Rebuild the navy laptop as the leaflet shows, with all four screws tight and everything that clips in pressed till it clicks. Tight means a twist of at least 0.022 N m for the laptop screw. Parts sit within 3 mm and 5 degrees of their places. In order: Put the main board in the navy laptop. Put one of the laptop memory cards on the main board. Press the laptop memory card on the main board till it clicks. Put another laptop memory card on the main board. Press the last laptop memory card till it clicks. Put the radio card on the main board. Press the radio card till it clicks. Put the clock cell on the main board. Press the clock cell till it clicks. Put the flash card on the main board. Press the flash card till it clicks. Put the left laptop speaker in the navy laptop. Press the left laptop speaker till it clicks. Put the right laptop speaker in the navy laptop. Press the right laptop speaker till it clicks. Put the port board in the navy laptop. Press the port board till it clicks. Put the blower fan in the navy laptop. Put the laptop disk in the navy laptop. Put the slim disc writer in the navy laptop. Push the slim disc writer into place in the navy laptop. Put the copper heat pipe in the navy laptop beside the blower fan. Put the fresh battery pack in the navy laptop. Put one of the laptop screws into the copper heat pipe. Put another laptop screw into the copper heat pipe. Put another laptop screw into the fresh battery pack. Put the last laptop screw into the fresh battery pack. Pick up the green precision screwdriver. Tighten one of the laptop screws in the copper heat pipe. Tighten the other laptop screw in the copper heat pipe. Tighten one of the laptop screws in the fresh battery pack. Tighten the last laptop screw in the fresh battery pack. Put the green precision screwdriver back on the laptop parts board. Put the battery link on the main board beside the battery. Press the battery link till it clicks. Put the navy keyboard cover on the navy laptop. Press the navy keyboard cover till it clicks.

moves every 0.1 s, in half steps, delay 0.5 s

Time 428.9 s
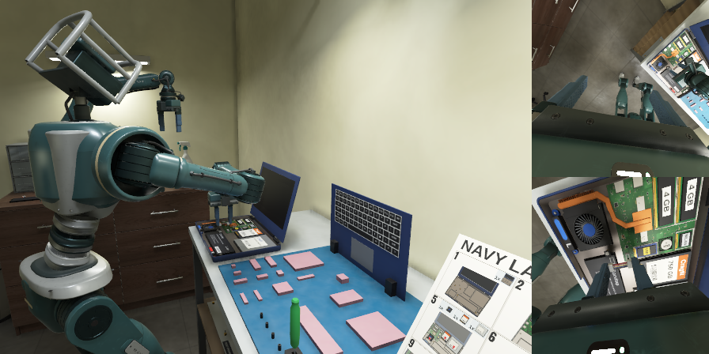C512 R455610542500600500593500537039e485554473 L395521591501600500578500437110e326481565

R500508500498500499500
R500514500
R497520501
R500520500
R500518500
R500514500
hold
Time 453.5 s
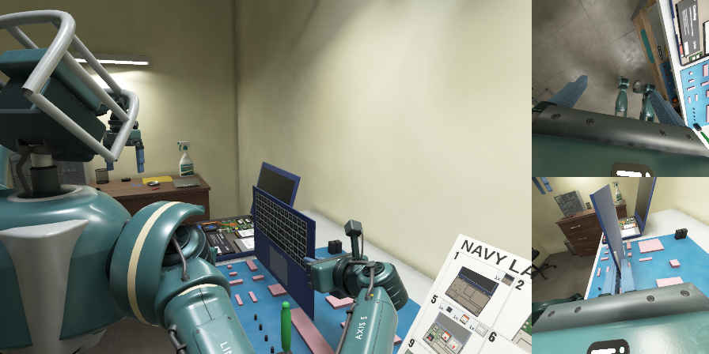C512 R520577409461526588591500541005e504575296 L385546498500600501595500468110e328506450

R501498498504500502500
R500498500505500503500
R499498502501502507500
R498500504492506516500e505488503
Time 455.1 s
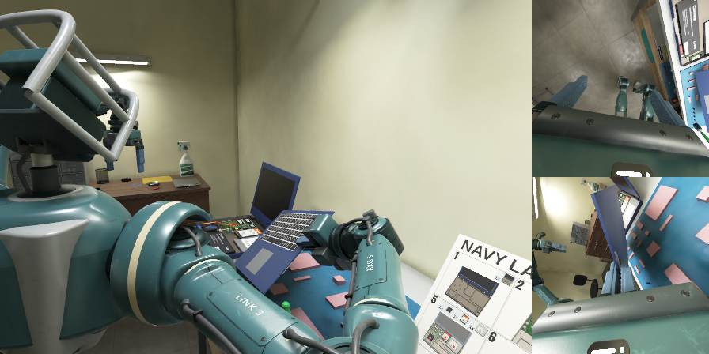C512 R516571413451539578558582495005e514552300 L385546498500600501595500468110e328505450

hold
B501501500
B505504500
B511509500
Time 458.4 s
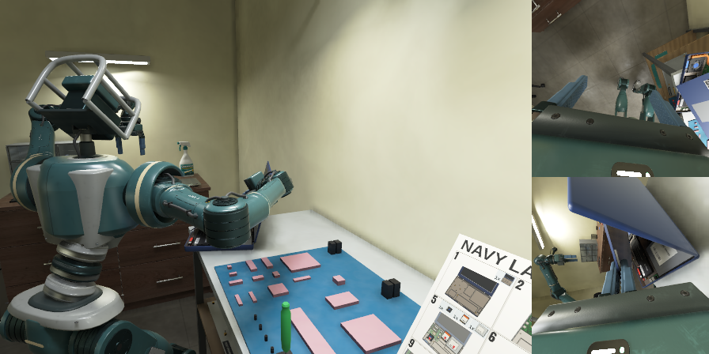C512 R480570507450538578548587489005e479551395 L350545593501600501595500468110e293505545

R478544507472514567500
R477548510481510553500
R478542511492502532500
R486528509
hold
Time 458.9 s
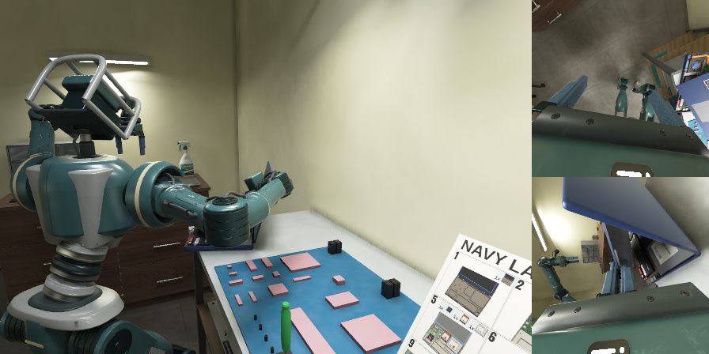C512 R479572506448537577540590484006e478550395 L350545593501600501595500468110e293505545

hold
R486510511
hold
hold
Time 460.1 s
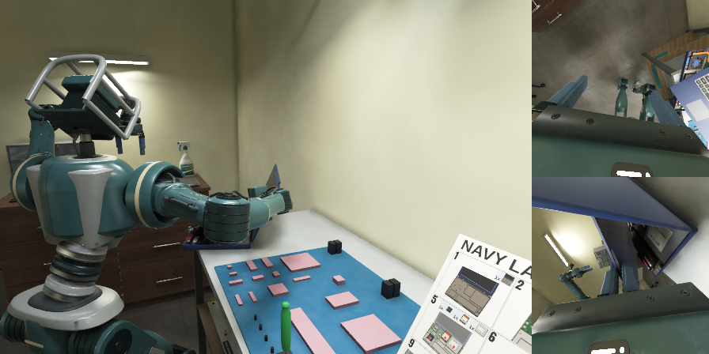C512 R478579506447532579516595472008e478549395 L350545593501600501595500468110e293505545

R481470493
R486470488e485504490
R486470488e485502490
R487472491e488500494
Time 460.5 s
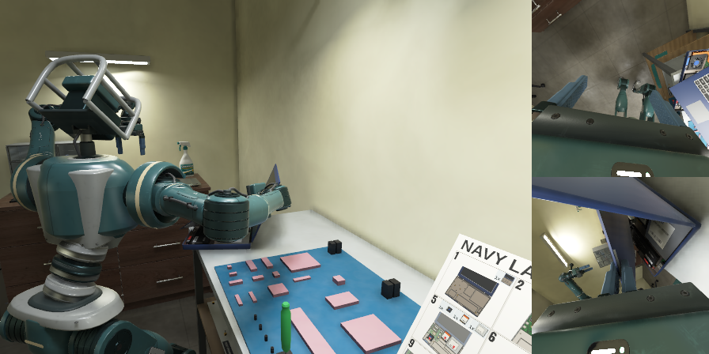C512 R476577506446533577515594470006e478548395 L350546593500600501595500468110e293505545

R488478492e488498494
R492486494e491502495
Re498502499
hold
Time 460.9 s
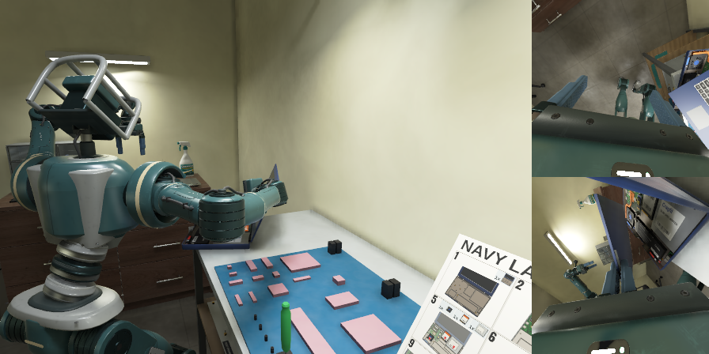C512 R472571504444531577512595471005e475548392 L350545593501600501595500468110e293505545

hold
hold
hold
hold
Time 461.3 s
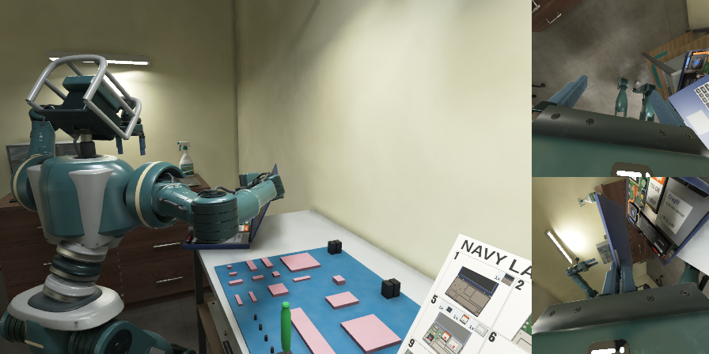C512 R470568503444531577512595471005e473547391 L350546593501600501595500468110e293505545

hold
R500498500
hold
R502496501
hold
R500498500
hold
R499498497 L503502499500500500460
R502496488 L513510500498498499460
R506492476 L528518503497496496460
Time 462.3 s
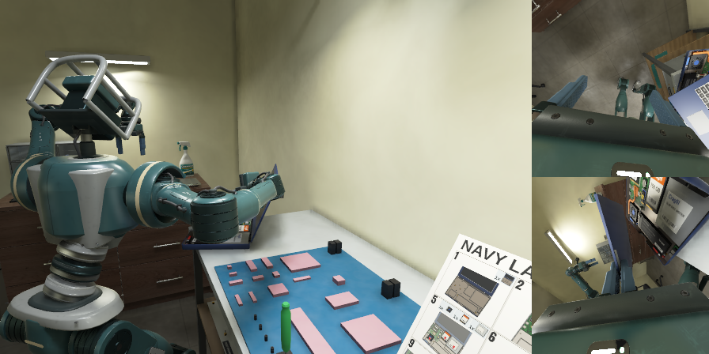C512 R471567503444531577512595471005e473547391 L350546593501600501595500468110e293505545

R509490464 L549532505497494494460
R509488460 L569544506496492491460
R510488458e467506481 L580554506494490490460
R512490459e472506485 L582554506495490488460
R510490463e473506486 L580552507495490488460
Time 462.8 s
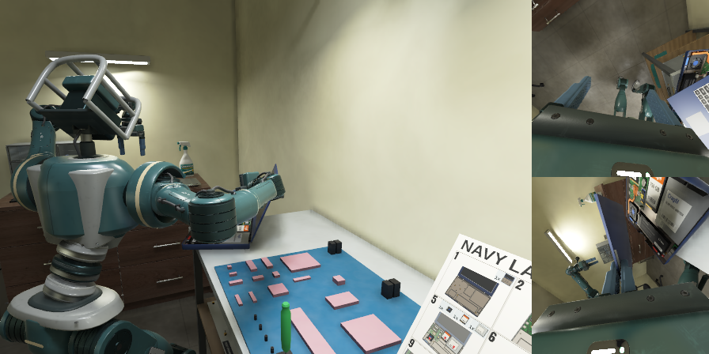C512 R471567500444531577512595471005e471547390 L353547593502600500595498469089e295506547

R507492470e477504488 L580552507495490488460
R504494484e488504494 L580552507495490488460
Re496504498 L580552507495490488465
R500498500 L580552507495490488500
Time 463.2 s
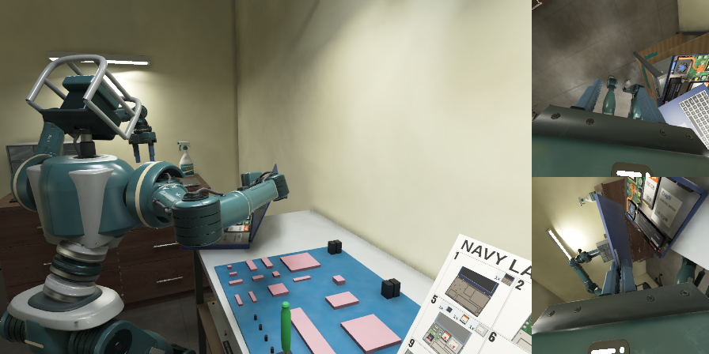C512 R473565492444531577512595471005e465547386 L369558594508600496596491475053e303509552

L581552508495490488500e553528519
L581550508496490487500e554528517
L581552508497490487500
L580552507497490487500
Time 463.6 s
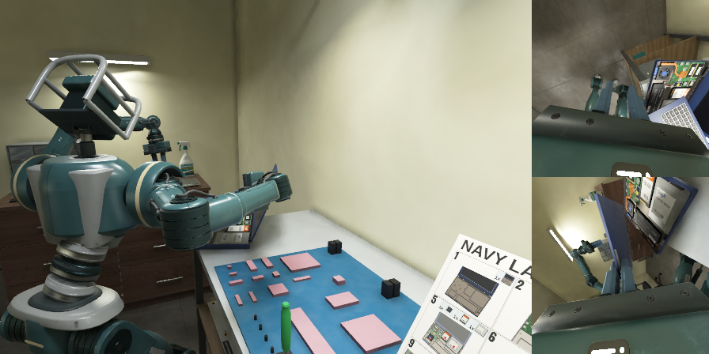C512 R474564488444531577512595471005e462547384 L385568596517598493597482483017e314514558

L580552507497490487500
L580550507496490487500
L581552508495492488500
L577552508497490487500
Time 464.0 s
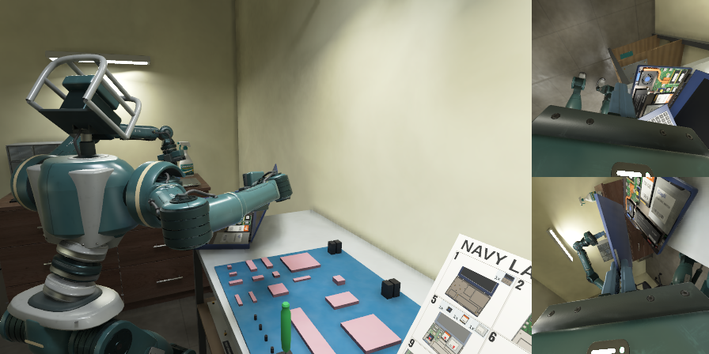C512 R474564488444531577512595471005e461547384 L402579597526596490596473491000e325521561

L571554507499490488500
L551550506500492491500
L531548505
L514544503499498497500
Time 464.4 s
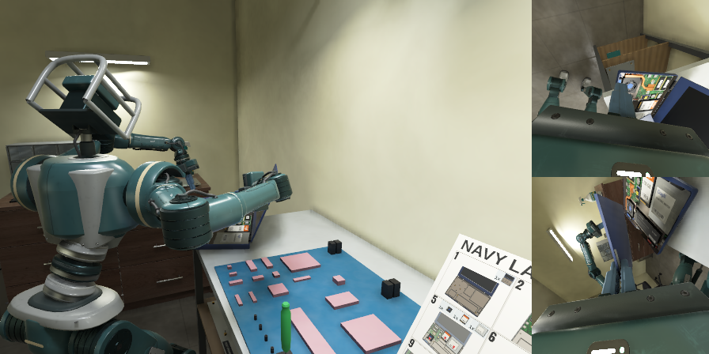C512 R474564488444531577512595471005e462547384 L419590599535593489594465498000e338531563

L506544501e513520500
L503546499
L500548500
L500544500
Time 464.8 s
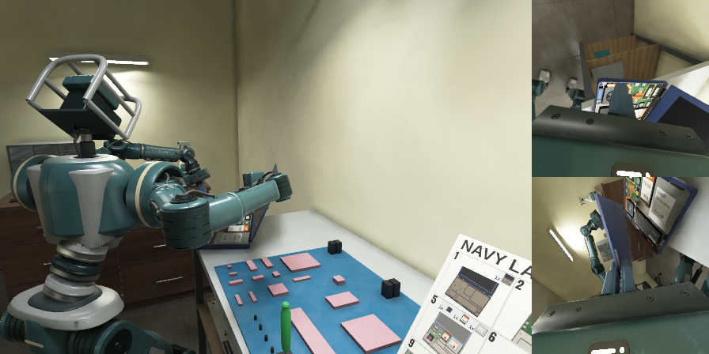C512 R475564488444531577512595471005e462547384 L430601600540591490591460504000e347540563

L500534500
L500520500
hold
L500500500
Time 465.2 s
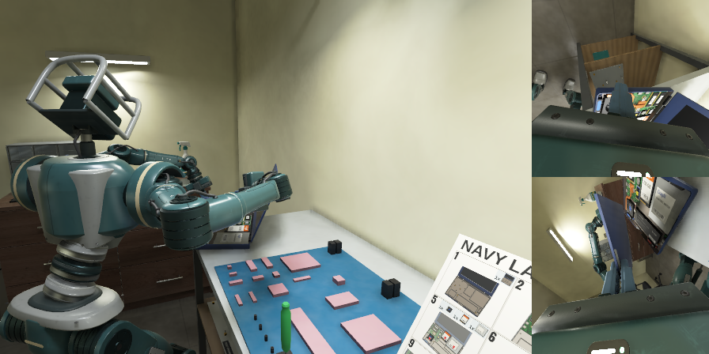C512 R474564488444531577512595471005e462547384 L432611600541591490591459504000e349545563

hold
hold
hold
hold
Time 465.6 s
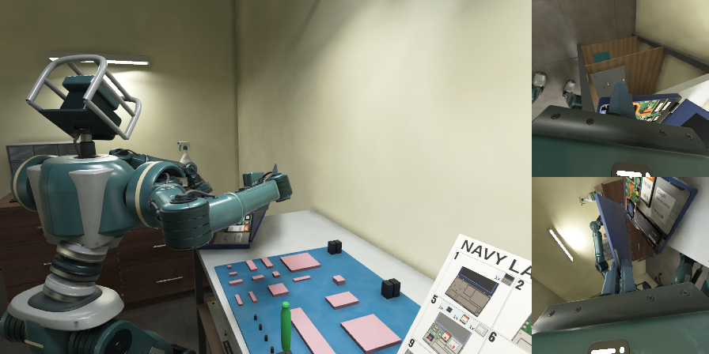C512 R474564488444531577512595471005e462547384 L431616600541591490591459504000e349548563

L499500493
L500500487
L500500482
L498500481
L498500478
L497500476
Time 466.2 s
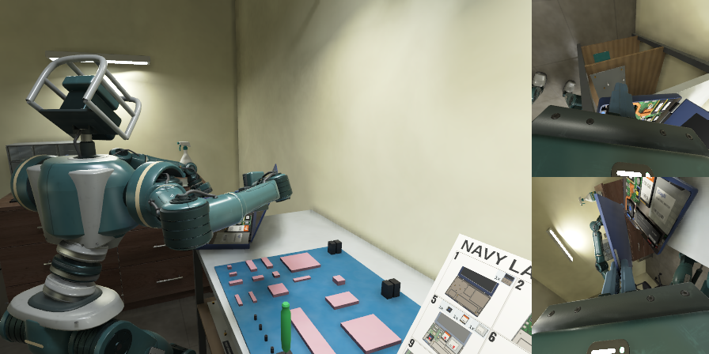C512 R474564488444531577512595471005e462547384 L432616600541591490591459504000e349548563

L497500476
L496502469
L493504469
L494504468
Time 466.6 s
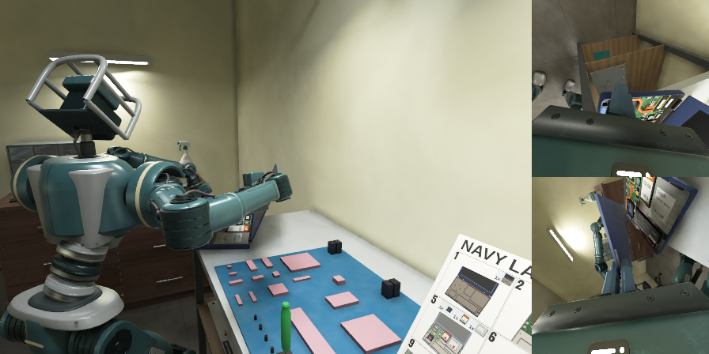C512 R474564488444531577512595471005e462547384 L431616596541591490591459504000e346545564

L494502468
L494502468
L494502468
L494502468
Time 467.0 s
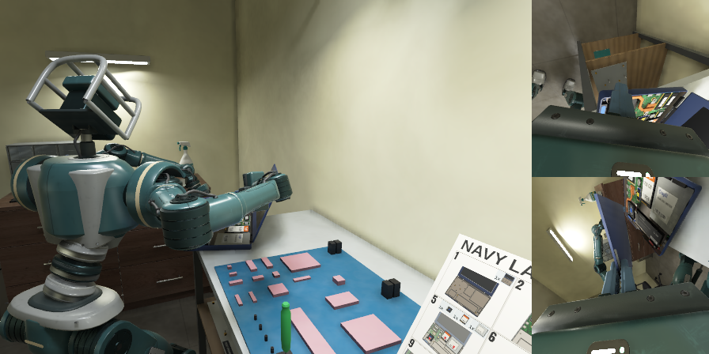C512 R474564488444531577512595471005e462547384 L430616591541591491591459504000e343542565

L494502468
L496504469
L497502471
L496502473
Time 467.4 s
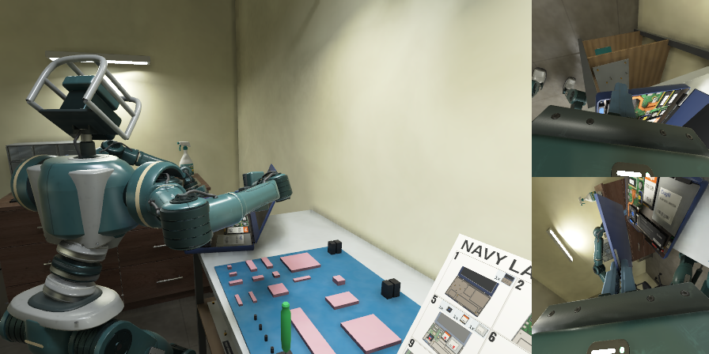C512 R474564488444531577512595471005e462547384 L429616586541591491591459504000e341539565

L498502481
L499502488
hold
hold
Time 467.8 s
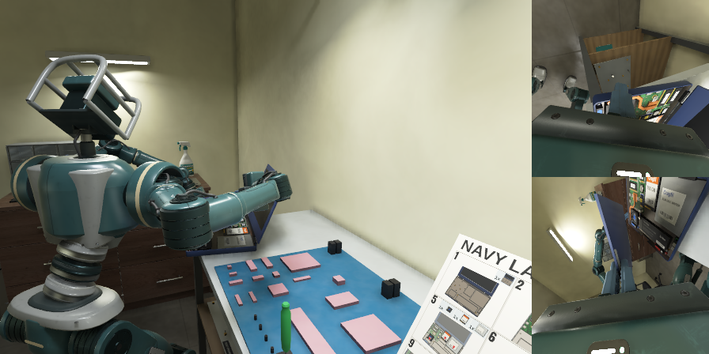C512 R474564488444531577512595471005e462547384 L428617581541591491591459504000e339537565

hold
L497498489e501492498
L491496486
L487494482
L486496479
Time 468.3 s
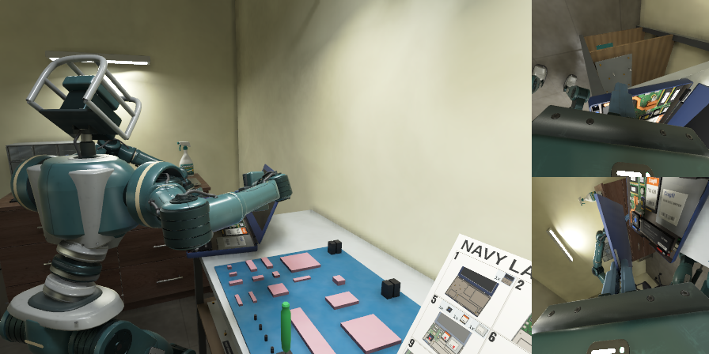C512 R474564488444531577512595471005e462547384 L427617579541591491591459504000e338536565

L487496477
L490498472
L491500470
L492500462
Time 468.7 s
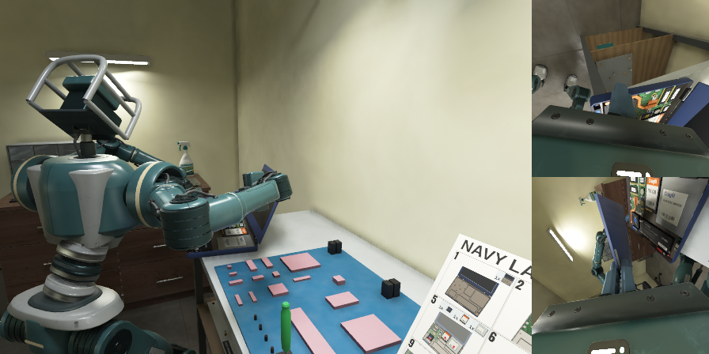C512 R474564488444531577512595471005e462547384 L425616578541591491591459504000e337534564

L496500455
L496502446
L495502439
L496504430
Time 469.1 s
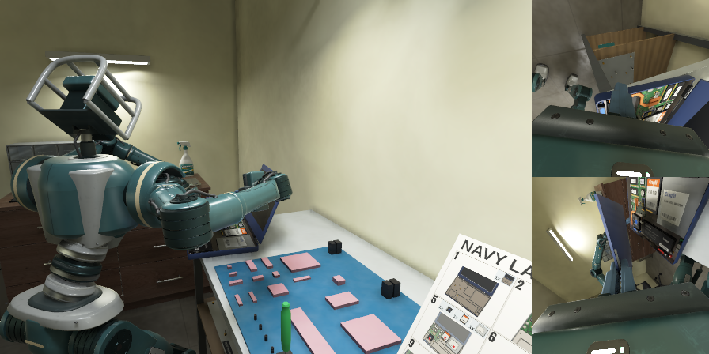C512 R474564488444531577512595471005e462547384 L422615576541591492591459505000e334531564

L496504421
L497504415
R500498491 L501496494502500501510
L501496494499502502505
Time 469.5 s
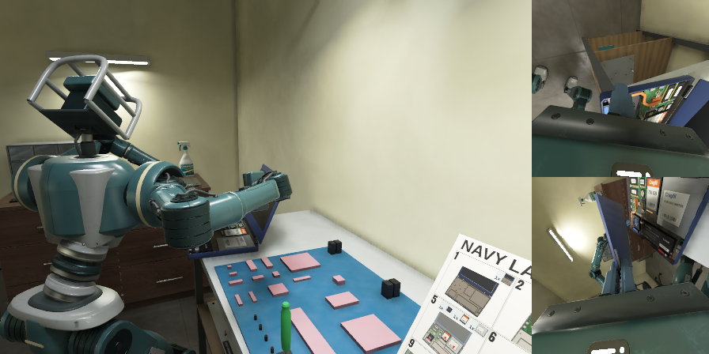C512 R474564489444531577512595471005e462547385 L420615576542591496591458506000e333527563

L501496494
hold
hold
R502484496 L501496494
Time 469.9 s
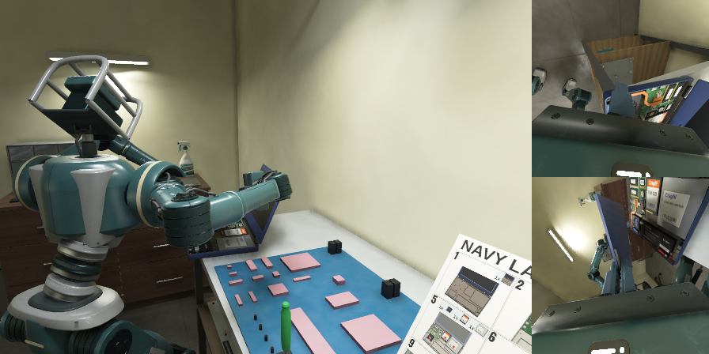C512 R474564489444531577512595471005e462547385 L419614575542591501590458506000e333523562

R502468496504500502500 L499488497
R500450496505500503500 L497480501
R500438496506500505500 L496476507
R501434494506500505500 L498476508
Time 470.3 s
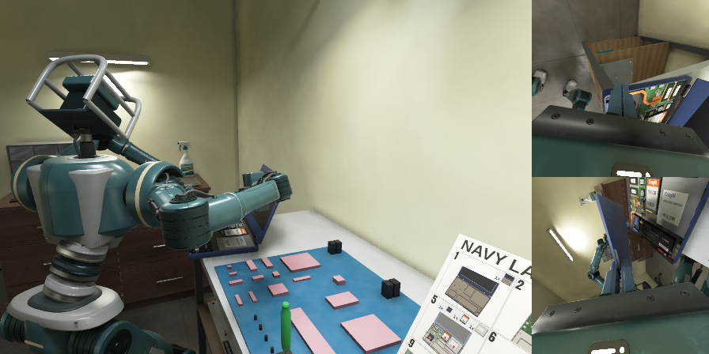C512 R474564488444531577512595471005e461547384 L419613575542591500590458506000e332524562

R501432494 L498478508
R501432494507502504500 L497478505
R503432495507502504500 L498478504500500500520
R503434495507500504500e510506503 L498484495496498503500
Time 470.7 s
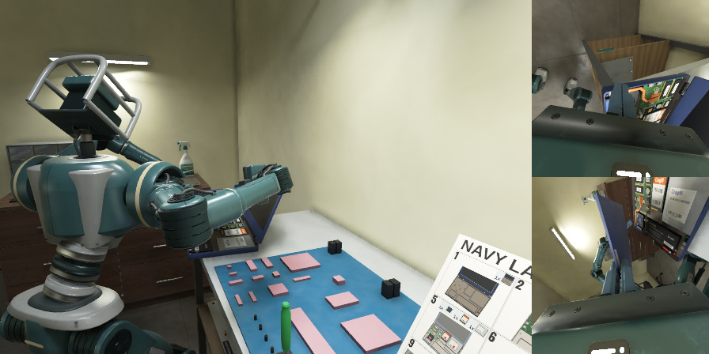C512 R475555487443529577511595472005e461546384 L418610575542591498591458506000e331524562

R503434495506500505500e522520509 L500488482490498506500
R501434494e520518508 L503494463483498511500
R502434492507500504500e516502508 L503500450477498513500
R501432494507500504500e513488509 L503504443477498515500
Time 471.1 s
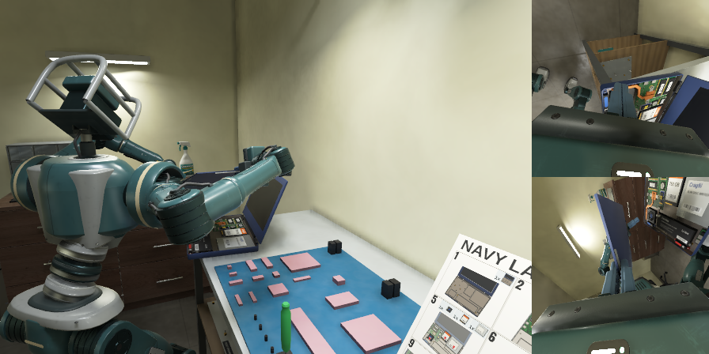C512 R475541486444526578509596475005e461544385 L418605576542591498591458506004e329523562

R501436494507500504500e512488508 L503504441476498517500
R502446496e512490508 L503504441474496516500
R502458496504502505500e508492506 L503504441474496516500
R501476498e504494505 L503502441475498514500
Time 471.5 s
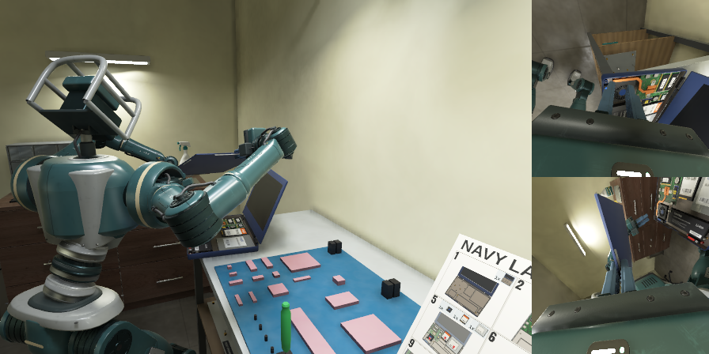C512 R476528484443523579508597477005e465545386 L418604570536593489593465511020e331523562

R500490500504500502500e504502502 L506502440477498515500
R500498500 L505502442476496517500
L505502442475496514500
L503500450478498511500e521514499
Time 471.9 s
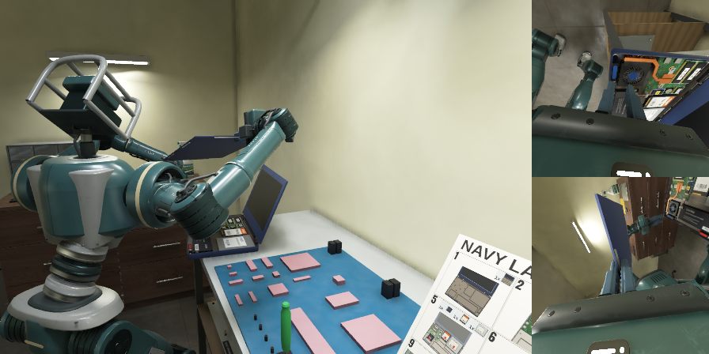C512 R476517483443521579507597479005e467542388 L419605558526593473596479519020e336525562

L502502461482498509500e522510498
L502500479490498506500e513504497
L500500491496500503500
hold
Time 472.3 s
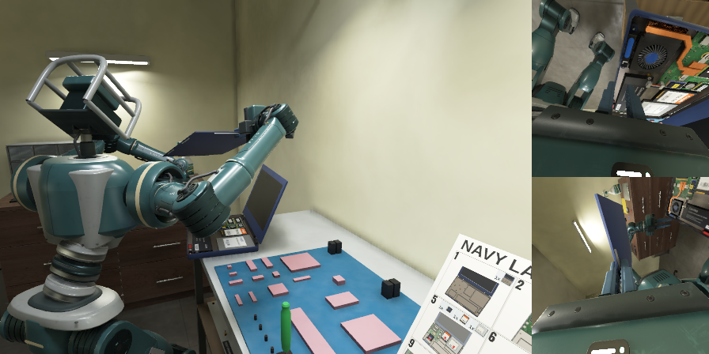C512 R476516483443521579507598479005e468542388 L420605545516589457597493523020e341528561

hold
hold
hold
hold
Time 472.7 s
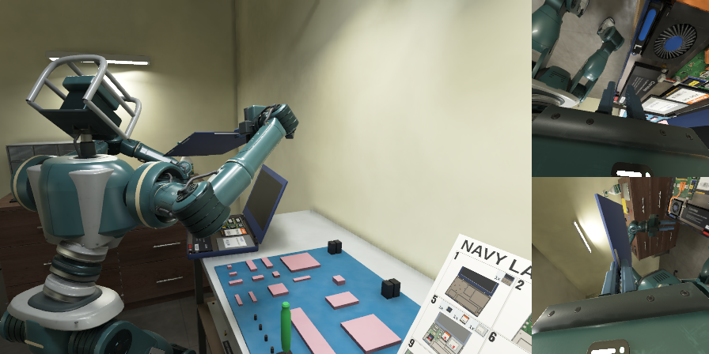C512 R476516483443521579507598479005e468542388 L420605540512586450597500524020e344529561

hold
hold
R499498502 L499500502
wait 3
L499510506500500500494
L499518511
L498524512
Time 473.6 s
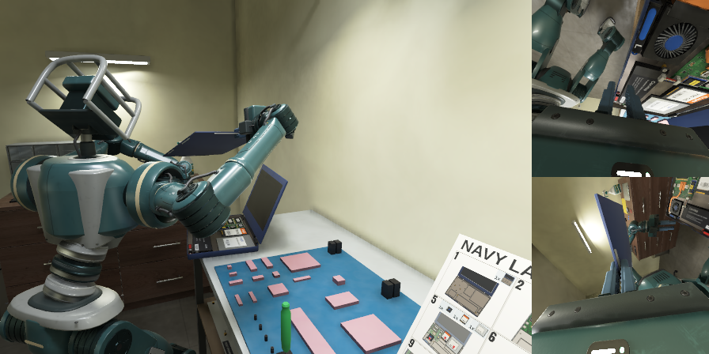C512 R476516483443521579507598479005e468542388 L420605540512586450597500524020e344529561

L498526512
L500524509
L501522503
L500518500
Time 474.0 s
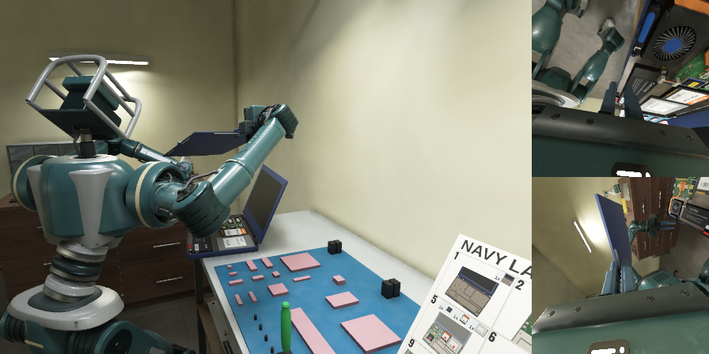C512 R476516483443521579507598479005e468542388 L420607541512586450597500524014e344531562

L500516500
hold
hold
hold
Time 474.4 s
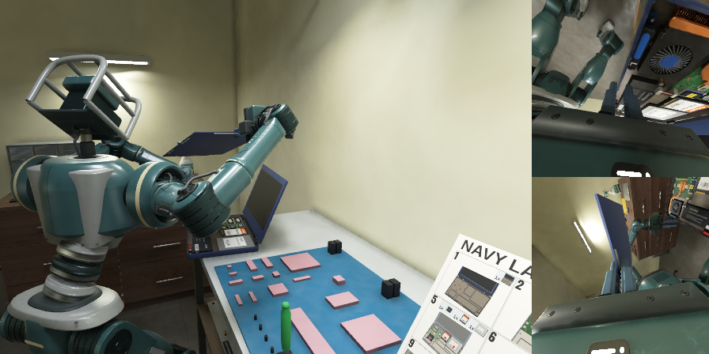C512 R476516484443521579507598479005e468542388 L420612543512586450597500524014e345534562

L500500500500500500486
hold
hold
L502500501
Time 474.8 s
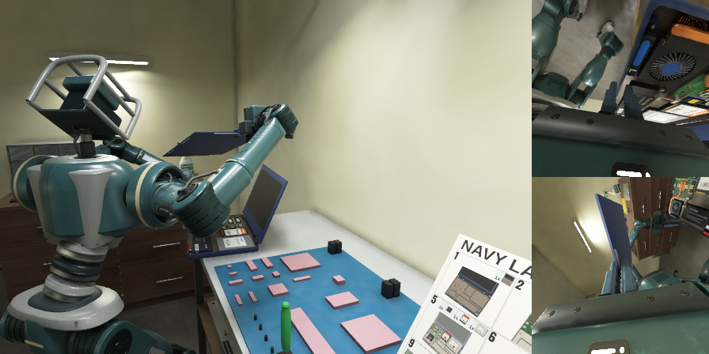C512 R476516483443521579507598479005e468542388 L420614543512586450597500524014e345535563

hold
hold
hold
hold
L502496501
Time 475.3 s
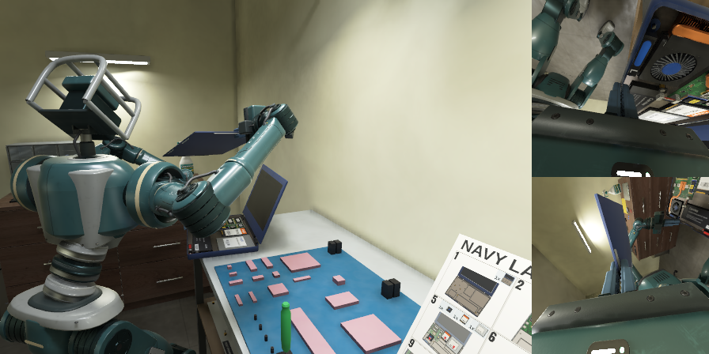C512 R476516483443521579507598479005e468542388 L420614543512586450597500524003e345535563

L502494501499500502500
L502490501498500504500
L504488500499498506500
L508488497
L513492496499496502500
L520494492500494500500
R503500499 L525496491500492500500
L525496491500490500500
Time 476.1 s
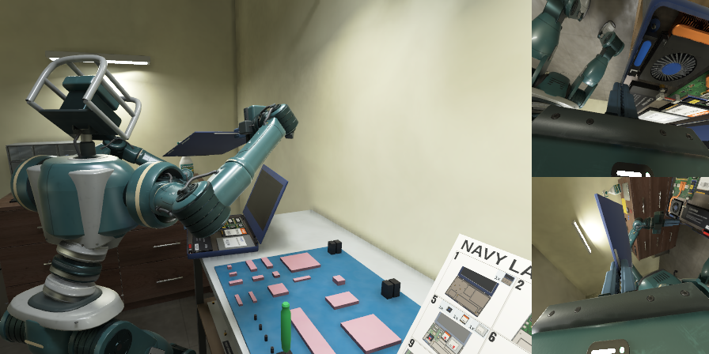C512 R476516483443521579507598479005e468542388 L420613543511586449597502524003e346535562

L526496493500490500500
L526496493501490498500
L526498493501490498500
L524498492501490498500e515494492
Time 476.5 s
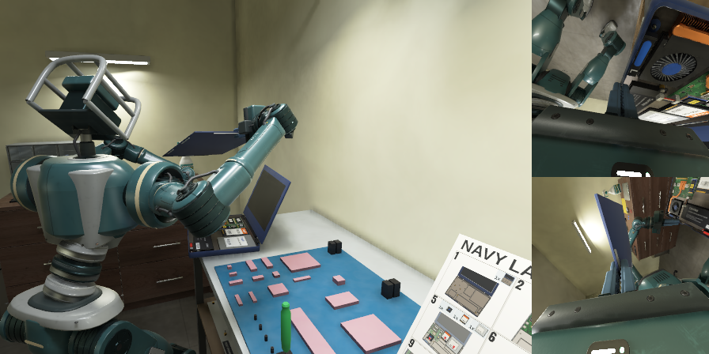C512 R476516484443521579507598479005e468542388 L421613542510586449597504526003e348535561

L526496493500490500500
L526496493498490499500
L524498492499490497500
L521500495
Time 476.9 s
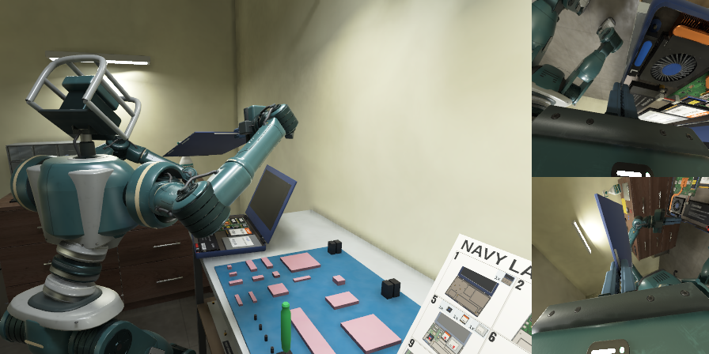C512 R476516484443521579507598479005e468542388 L425613540512586450595504530003e350535560

L515502497502494496500
L512504499
L506502501500496496500
L506500501
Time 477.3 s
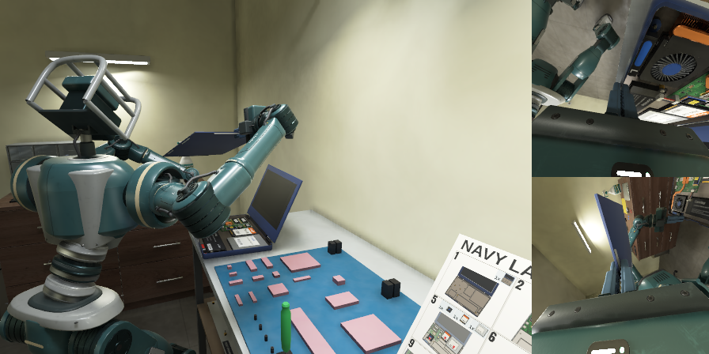C512 R476516483443521579507598479005e468542388 L429613538514586450594504534003e353535559

hold
hold
hold
hold
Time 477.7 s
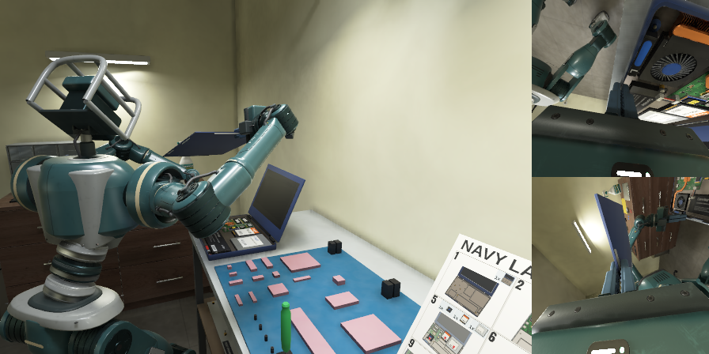C512 R476516484443521579507598479005e468542388 L431614537517586451593502536003e353535559

L504500500
L503500499498498499512
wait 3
L500498500
L500486500
L500472500
